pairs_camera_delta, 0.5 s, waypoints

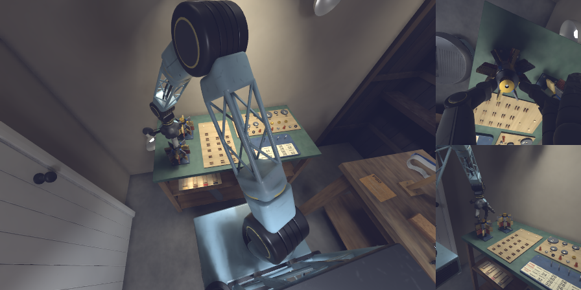R -255 -13 932, -2 57 82, -45 -74 51, 44, tips 0 -35 176, 30 120 161, 0 32 178, -30 124 157. Camera 904, 0 -62 -79

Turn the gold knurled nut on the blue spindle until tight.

position x=-2 y=+1 z=-1 rotation rx=-0.3 ry=-34.2 rz=-44.0 grip=+1 thumb thumb_x=+0 thumb_y=+0 thumb_z=+0 index index_x=+0 index_y=+5 index_z=-5 middle middle_x=+0 middle_y=+0 middle_z=+0 ring ring_x=+0 ring_y=-1 ring_z=+0
